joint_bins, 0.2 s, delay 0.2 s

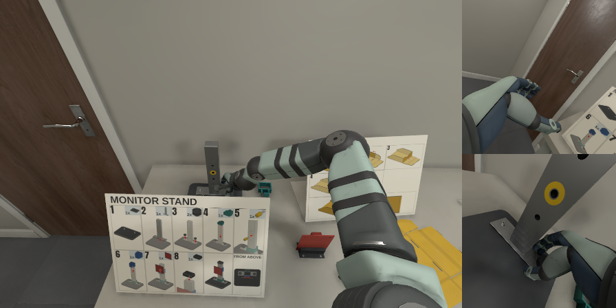R joints 100 43 44 92 24 23 -21, 586 -256 41, 8 25 -97, 94 -34 -1, 34, tips 12 15 105, 20 61 105, 5 61 105, -8 34 55. L joints 105 129 -3 134 -48 -16 -64, 284 296 138, 75 -65 -11, -66 -75 -5, 71, tips 13 3 104, 18 -81 105, 4 -82 105, -10 -82 103. Torso joints 738. Base. Head -28 42. Camera 127 -37 698, 65 -35 -67, -47 -88 0

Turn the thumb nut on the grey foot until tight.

121 118 132 102 126 112 126 100 128 128 128 128 128 128 128 128 128 128 128 128 131 128 127 125 129 129 130 226 128 128 128 128 128 128 128 128 128 128 128 128 130 128 128 128 128 128
